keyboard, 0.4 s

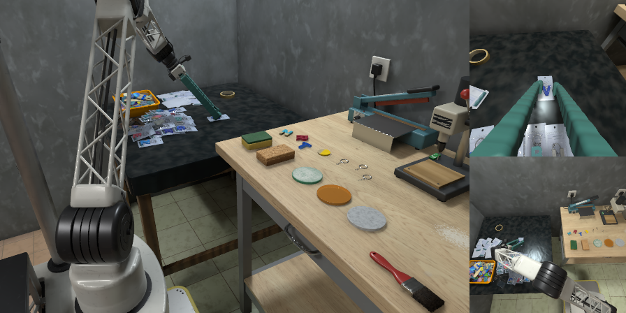R -118 636 1667, 57 81 13, 21 1 -98, 36. Camera 1421, -1 47 88, 100 2 0

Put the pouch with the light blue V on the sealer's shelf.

> d26 s48 e14 x1
